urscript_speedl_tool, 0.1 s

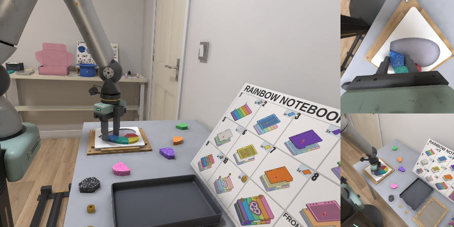R -186 315 711, 0 100 0, 46 0 89, 45. Base. Camera 349, 2 29 96, 100 -8 0

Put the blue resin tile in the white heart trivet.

speedl(in_tool([-0.002, -0.001, -0.013, 0.00, 0.00, 0.00]), a=5)
rq_move(128)
set_base([0.000, 0.000, 0.00])
